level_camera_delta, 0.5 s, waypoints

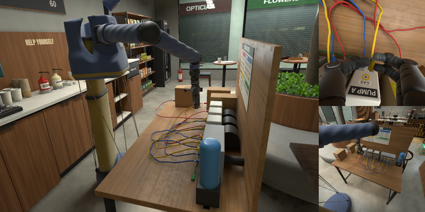R 249 507 1347, 6 100 -3, 18 2 98, 6, tips 0 -15 158, 15 12 159, -15 14 159. Base. Camera 637, -2 34 94, 100 5 0

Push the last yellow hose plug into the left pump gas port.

R538535482500505499494t500518488i500484491m500485492
